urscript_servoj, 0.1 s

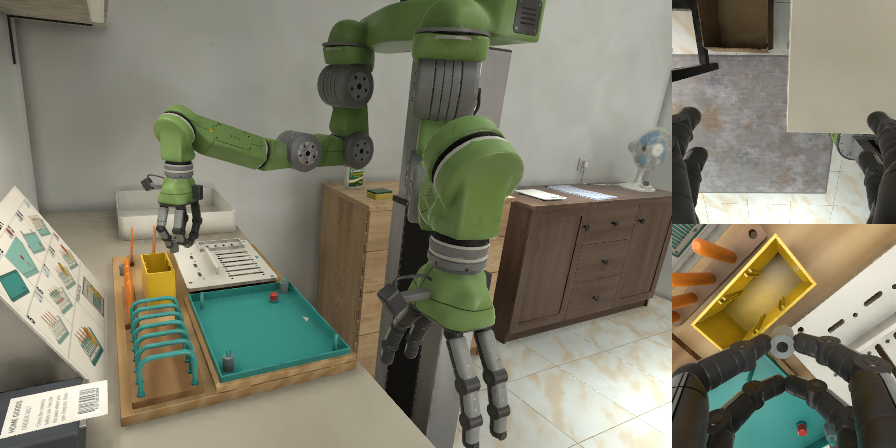R joints -11 -10 88 30 129 136 -91, 519 -111 929, 0 0 -100, -63 -78 0, 14, tips 18 -16 146, 18 14 146, -18 6 143, -18 -6 143. L joints 55 -7 83 38 64 -153 100, 339 560 963, 0 0 -100, 0 -100 0, 126, tips 18 74 147, 18 -74 147, -18 -74 147, -18 74 147. Torso joints 707. Base. Camera 653 882 1274, -45 -85 -28, -89 45 7
servoj([-0.1959, -0.1802, 1.5305, 0.5195, 2.2455, 2.3734, -1.5843]) # right
rq_move(227) # right
set_thumb([0.018, -0.016, 0.146]) # right
set_index([0.018, 0.014, 0.146]) # right
set_middle([-0.018, 0.006, 0.143]) # right
set_ring([-0.018, -0.006, 0.143]) # right
servoj([0.9525, -0.1207, 1.4546, 0.6669, 1.1186, -2.6651, 1.7368]) # left
rq_move(0) # left
set_thumb([0.018, 0.074, 0.147]) # left
set_index([0.018, -0.074, 0.147]) # left
set_middle([-0.018, -0.074, 0.147]) # left
set_ring([-0.018, 0.074, 0.147]) # left
set_torso([0.707])
set_base([0.000, 0.000, 0.0000])

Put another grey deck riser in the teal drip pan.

servoj([-0.2901, -0.2198, 1.5824, 0.5104, 2.2392, 2.3912, -1.6754]) # right
rq_move(255) # right
set_thumb([0.018, -0.006, 0.142]) # right
set_index([0.018, 0.000, 0.140]) # right
set_middle([-0.018, 0.000, 0.140]) # right
set_ring([-0.018, 0.000, 0.140]) # right
set_base([0.000, 0.000, 0.0002])
